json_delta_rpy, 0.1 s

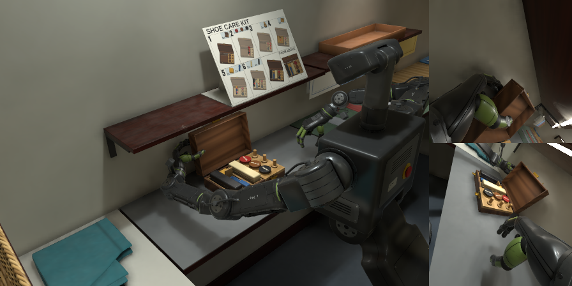R 419 -336 89, 6 8 -100, 63 77 10, 50, tips 15 14 124, 24 79 125, 7 79 125, -10 40 66, -22 38 59. L 676 80 164, -8 -99 14, -99 7 -12, 67, tips 14 -6 124, 24 -87 125, 7 -88 125, -10 -40 66, -22 -39 60. Base. Camera -369 923 913, 65 -59 -48, -70 -72 -6

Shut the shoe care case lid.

{"right": {"grip": 0.53}, "left": {"position": {"x": -1.4, "y": 0.3, "z": -0.2}, "grip": 0.62, "thumb": {"thumb_x": 0.9, "thumb_y": -6.6, "thumb_z": 0.0}, "index": {"index_x": 0.1, "index_y": 5.6, "index_z": 0.0}, "middle": {"middle_x": 0.1, "middle_y": 5.4, "middle_z": 0.1}}}
